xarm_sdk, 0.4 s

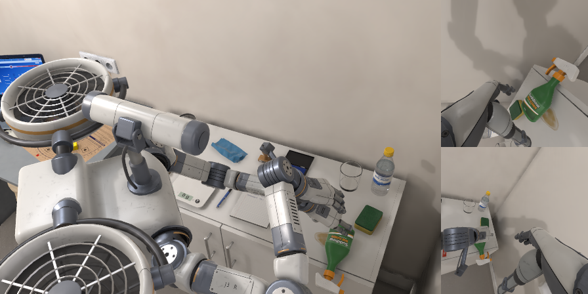R 421 -121 421, 0 0 -100, 100 0 0, 96, tips 15 -12 123, 21 106 124, 4 106 125, -13 107 122, -28 104 102. L 544 -8 146, 33 32 -89, -65 76 2, 96, tips 15 11 123, 24 -104 125, 7 -105 125, -9 -40 66, -21 -39 59. Camera 95 -703 1303, 14 70 -70, 95 -29 -10
right.set_servo_cartesian([420.7, -120.8, 421.4, 179.9, 0.0, 90.1])
right.set_gripper_position(850)
right.move_thumb(14.9, -12.0, 123.1)
right.move_index(21.1, 105.6, 124.2)
right.move_middle(3.9, 106.3, 125.3)
right.move_ring(-12.5, 106.7, 121.6)
right.move_little(-28.2, 104.4, 102.2)
left.set_servo_cartesian([543.8, -8.5, 146.4, 178.4, 27.4, -140.0])
left.set_gripper_position(850)
left.move_thumb(14.6, 10.7, 123.4)
left.move_index(23.9, -104.2, 124.9)
left.move_middle(6.5, -104.6, 125.5)
left.move_ring(-9.4, -39.7, 65.8)
left.move_little(-21.4, -38.9, 59.2)

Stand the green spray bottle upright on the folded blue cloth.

right.set_servo_cartesian([420.8, -121.1, 421.3, 180.0, 0.0, 90.0])
left.set_servo_cartesian([541.3, -39.3, 102.0, 179.1, 28.2, -137.6])
left.move_thumb(14.8, 11.7, 123.1)
left.move_index(23.8, -105.4, 124.4)
left.move_middle(6.5, -106.4, 124.8)
left.move_ring(-9.4, -39.7, 65.9)
left.move_little(-21.3, -38.9, 59.2)
